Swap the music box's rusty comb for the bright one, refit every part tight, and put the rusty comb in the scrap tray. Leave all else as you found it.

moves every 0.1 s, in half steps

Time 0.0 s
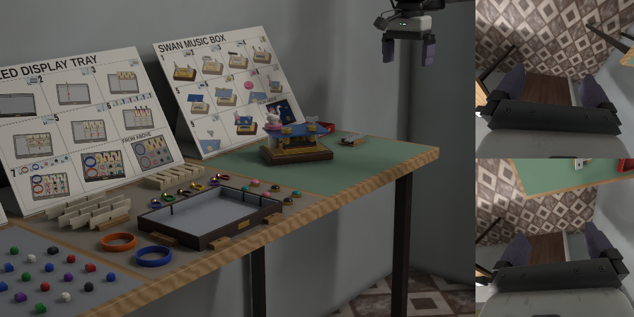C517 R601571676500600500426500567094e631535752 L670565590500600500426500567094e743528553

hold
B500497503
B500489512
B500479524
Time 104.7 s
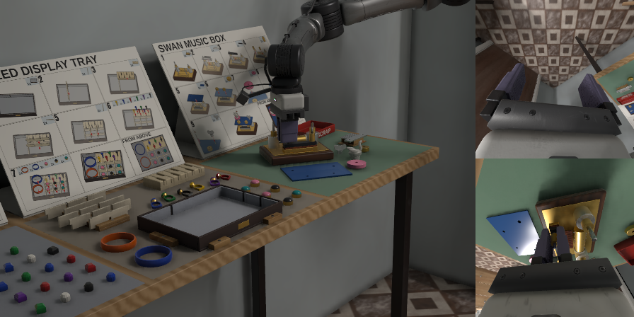C517 R525606635500600500476500597011e553546711 L674565607500600500401500513094e755528617

R500454500
R500448502
R499452506500498500500
R499464513500496500500
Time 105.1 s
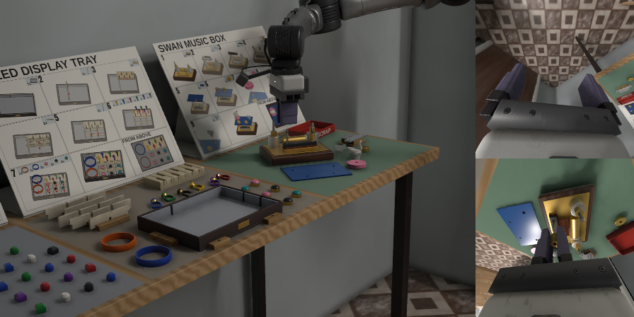C517 R525596636500600500475500597011e552543713 L674565607500600500401500513094e755528617

R497480535500488500500
R497496562500480500500
R493512583500476500500
R493526590502474500500
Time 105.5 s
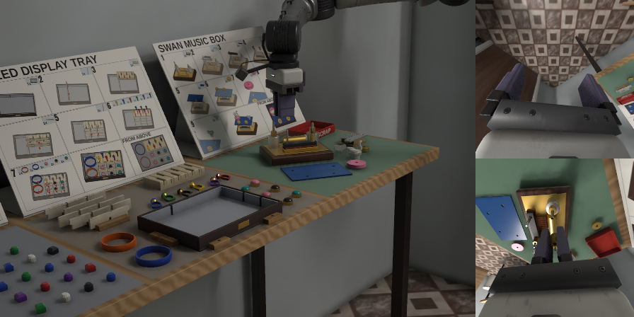C517 R524596650499600500461500592011e550535724 L674565607500600500401500513094e755528617

R494540585502472500500
R496554577500474498500
R497566560500482498500
R499570541500488500500
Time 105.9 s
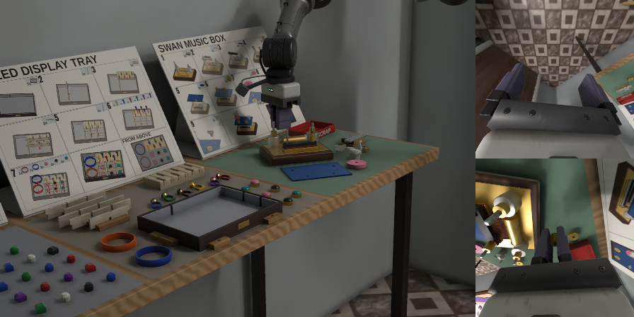C517 R523609666500600500446500584011e550526734 L674565607500600500401500513094e755528617

R500558520
R499538506500498500500
R498520500
hold
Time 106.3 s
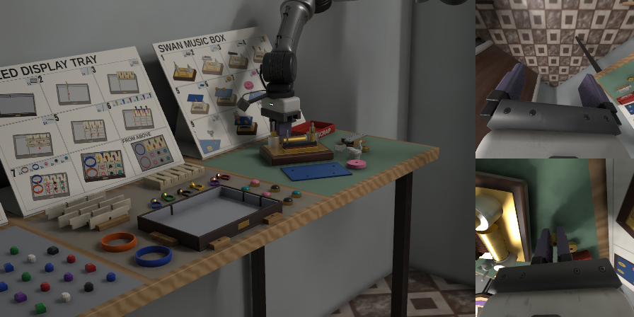C517 R523616667500600500444500583011e550529733 L674565607500600500401500513094e755528617

hold
hold
R500508500
R500516500
R502516500
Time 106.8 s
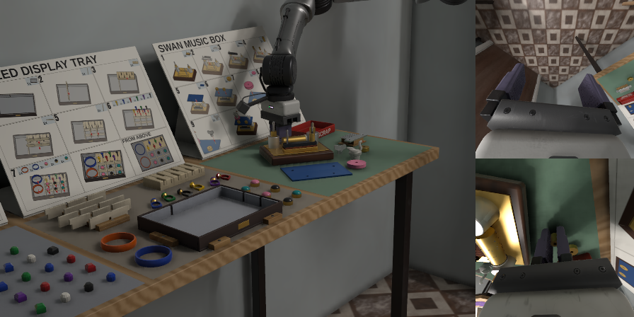C517 R523618667500600500444500583011e550530732 L674565607500600500401500513094e755528617

R502512500500500500515
hold
hold
hold
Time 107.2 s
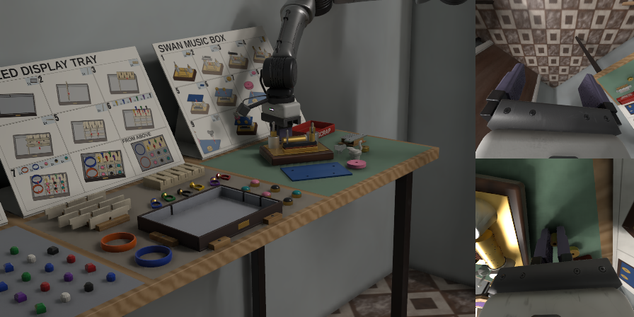C517 R523619667500600500444500583016e550531732 L674565607500600500401500513094e755528617

hold
hold
hold
hold
R500486500
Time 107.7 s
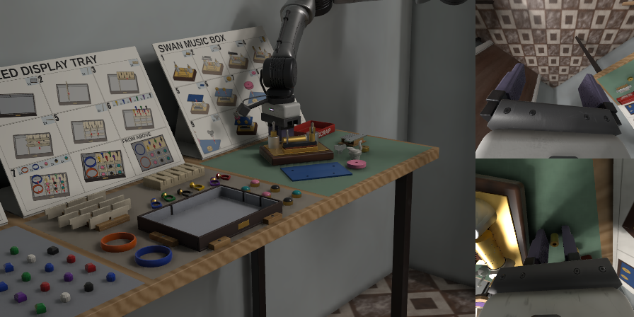C517 R523619667500600500444500583026e550531732 L674565607500600500401500513094e755528617

R500468500
R500444498
R504430491
R518428468
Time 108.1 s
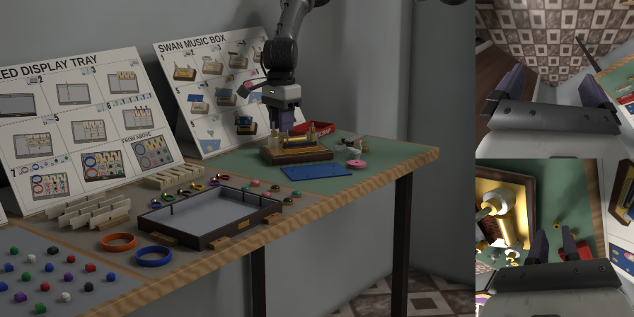C517 R524606666500600500444500583026e550525734 L674565607500600500401500513094e755528617

R533438444
R545450425
R548462418
R548476420
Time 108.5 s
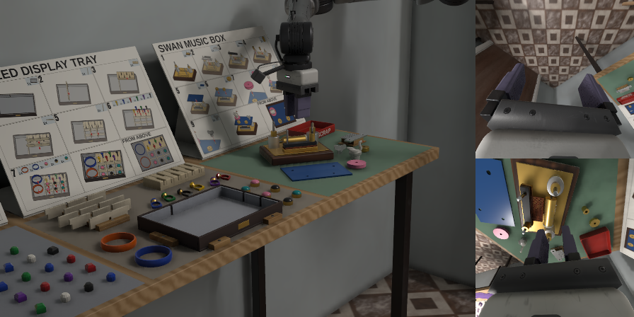C517 R533596649500600500444500583026e549531729 L674565607500600500401500513094e755528617

R544488427e504546444
R531502446e505530456
R519510465
R509508486
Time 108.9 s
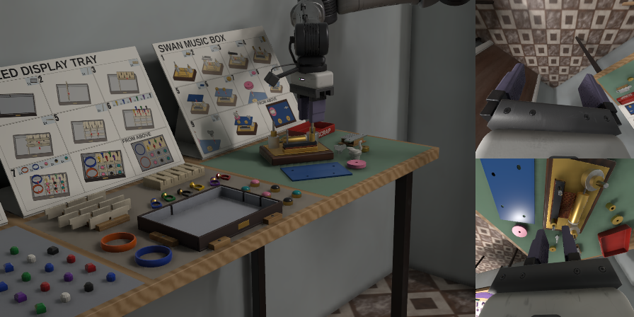C517 R539596639500600500444500583026e550538719 L674565607500600500401500513094e755528617

hold
R500500500
hold
R500502500
R500512500
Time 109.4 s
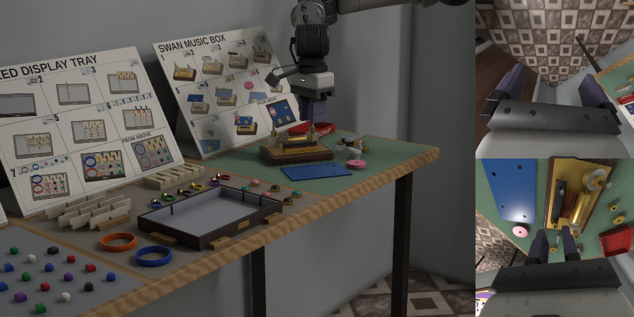C517 R539597639500600500444500583026e550539719 L674565607500600500401500513094e755528617

R498522500
R500528500
R500532500
R500532500
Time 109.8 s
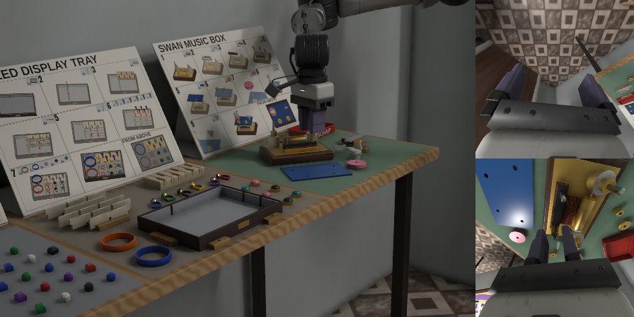C517 R539603639500600500444500583026e551541718 L674565607500600500401500513094e755528617

R500530500
R500524500
R500516502
R500508500
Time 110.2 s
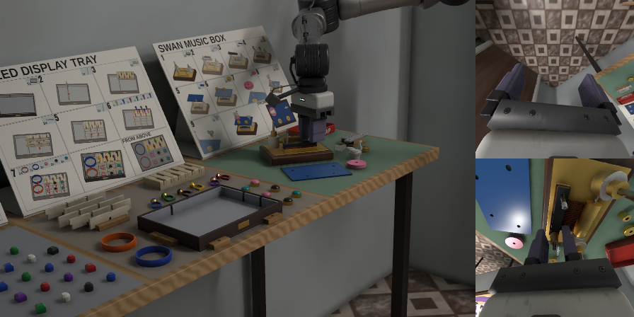C517 R539608639500600500444500583026e551543718 L674565607500600500401500513094e755528617

hold
hold
R500498500500500500474
hold
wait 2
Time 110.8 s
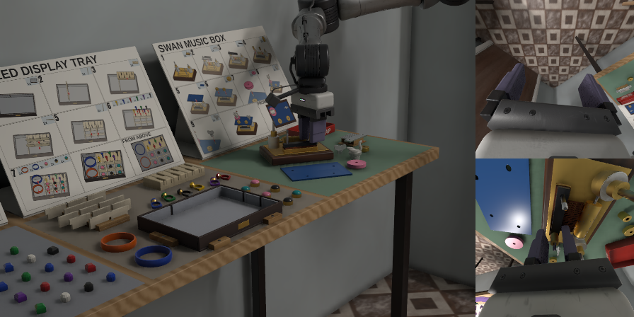C517 R539608639500600500444500583022e551543717 L674565607500600500401500513094e755528617

hold
hold
hold
hold
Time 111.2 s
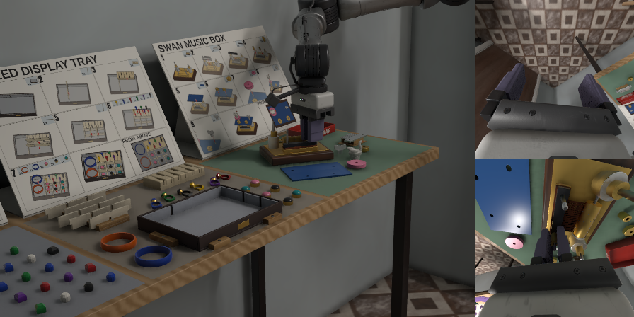C517 R539608639500600500444500583012e551543717 L674565607500600500401500513094e755528617

R500486500
R500468500
R498452500
R501446504
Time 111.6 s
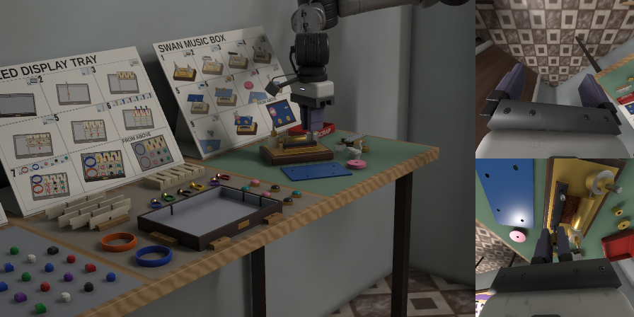C517 R539600639500600500444500583012e551541718 L674565607500600500401500513094e755528617

R505452515
R511464532
R519486561
R526510584
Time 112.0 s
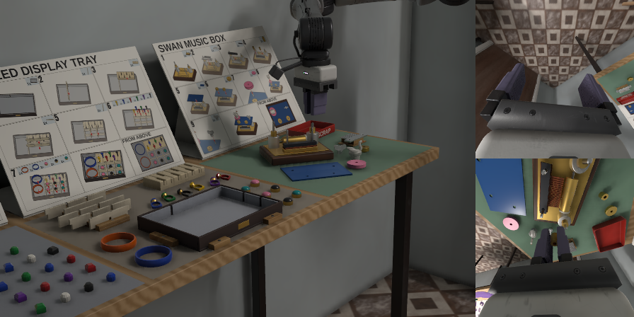C517 R542594649500600500444500583012e550533726 L674565607500600500401500513094e755528617

R530532592
R529546586
R525560570
R520566553
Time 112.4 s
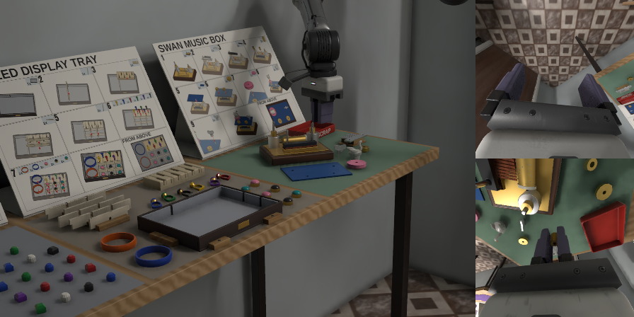C517 R548606666500600500444500583012e550520737 L674565607500600500401500513094e755528617

R511556532
R503538514
R500520502
R500506500
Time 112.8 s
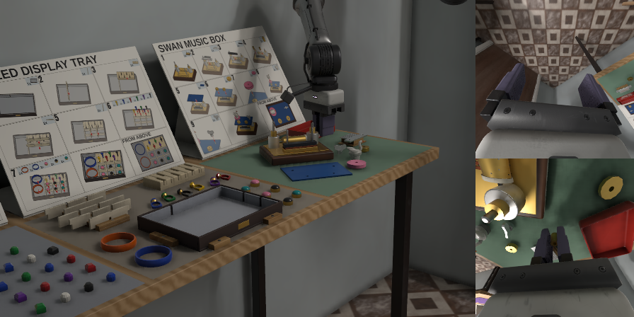C517 R549613669500600500444500583012e550521737 L674565607500600500401500513094e755528617

hold
hold
R500520500
R500538500
R500534500
